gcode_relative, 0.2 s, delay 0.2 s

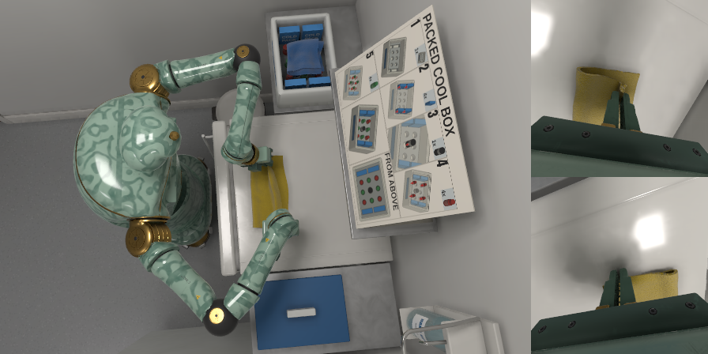R 521 -227 21, 1 -1 -100, -100 3 -1, 4. L 493 1 39, 45 -1 -89, 89 -3 45, 5. Base. Camera 470 -306 1277, 1 21 -98, 100 -5 0

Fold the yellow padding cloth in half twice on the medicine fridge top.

T1 G91 G1 X0.2 Y0.0 Z-0.7 A0.0 B0.0 C0.0 S7.0
T2 G91 G1 X0.0 Y0.0 Z0.0 A0.0 B0.0 C0.0 S0.0
